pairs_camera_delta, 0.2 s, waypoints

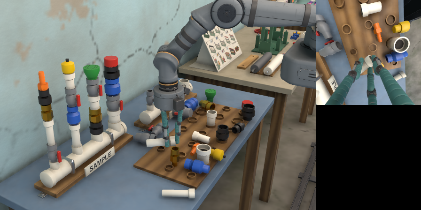R 44 123 1262, 5 90 43, 100 -4 -2, 31. Base. Camera 1504, 0 -90 -43

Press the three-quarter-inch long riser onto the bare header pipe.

position x=-1 y=+0 z=+0 rotation rx=+0.0 ry=-0.1 rz=+0.0 grip=-31 | base forward=+0 left=+0 turn_left=+0.0
